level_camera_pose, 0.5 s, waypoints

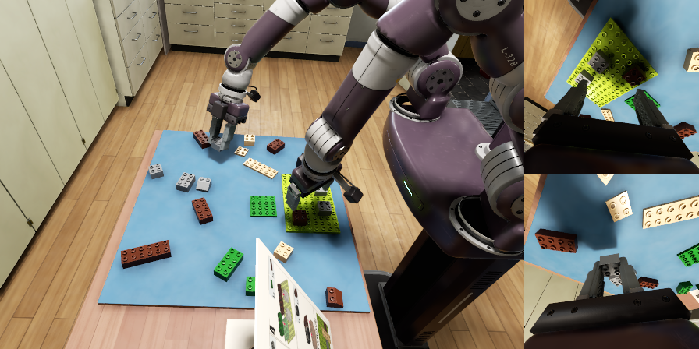R -79 539 686, -23 94 -25, 81 4 -58, 31. L 144 536 508, 4 95 31, -82 20 -53, 84. Base. Camera 1495, 5 69 72, 100 -7 0
R480635422477594475581504442031 L536634377504595531418520447084 B500500500

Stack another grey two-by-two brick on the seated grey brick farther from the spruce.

R513634408486594469596504472021 L523634375499600509461508408084
